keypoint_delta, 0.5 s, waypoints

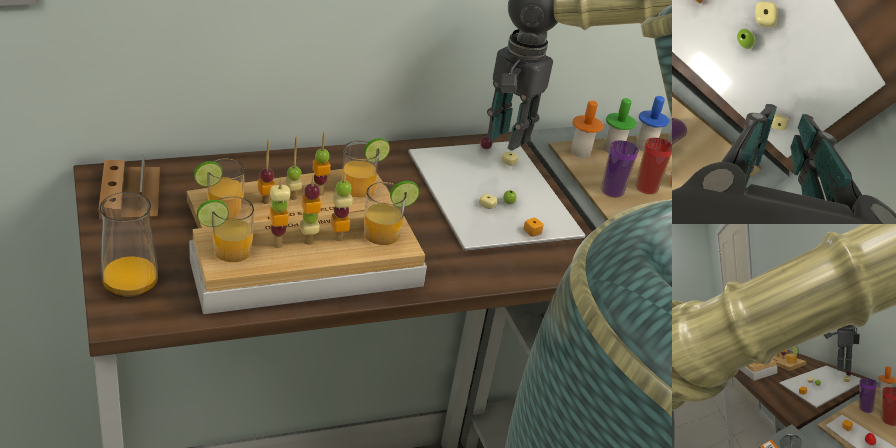R 363 880 1490, 0 100 0, -71 0 70, 32. Base. Camera 955, 4 59 80, 100 -7 0

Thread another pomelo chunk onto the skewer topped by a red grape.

R511512506498500503504500496 B501500500
